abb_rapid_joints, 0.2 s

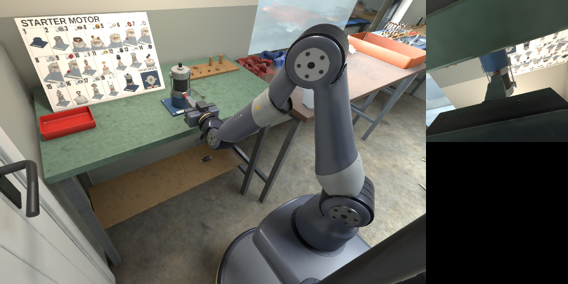R joints -29 38 108 -146 61 -18, 604 176 916, 100 0 1, 0 100 0, 0. Torso joints 351. Base. Camera 1 481 1353, 59 -43 -69, -51 -85 9
MoveAbsJ [-28.8,38.3,107.7,-146.4,61.1,-17.8], vmax, fine, tool0;
g_MoveTo 0.0;
Set_torso [350.6];
Set_base [0.0,0.0,0.0];

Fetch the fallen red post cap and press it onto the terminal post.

MoveAbsJ [-28.9,38.2,108.0,-146.3,61.3,-17.7], vmax, fine, tool0;
g_MoveTo 21.0;
Set_base [-0.3,0.0,0.0];
